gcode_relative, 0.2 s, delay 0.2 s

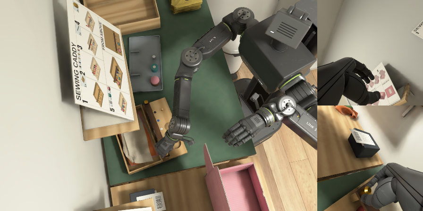R 655 108 86, 0 0 -100, 97 24 0, 6, tips 13 26 105, 13 52 106, 6 37 54, -8 34 49, -18 33 44. L 492 242 490, 84 4 -54, -54 -3 -84, 26, tips 13 -20 104, 18 -59 105, 4 -59 105, -11 -60 102, -23 -61 92. Base. Camera 776 379 1458, -14 -33 -93, -87 49 -4

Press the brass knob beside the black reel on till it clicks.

T1 G91 G1 X0.0 Y-0.3 Z1.8 A0.0 B0.0 C0.0 S0.0
T1 M100 (ring) -0.7 1.5 -1.6
T1 M100 (little) -0.6 1.7 -1.5
T2 G91 G1 X0.0 Y0.0 Z0.0 A0.0 B0.0 C0.0 S25.9
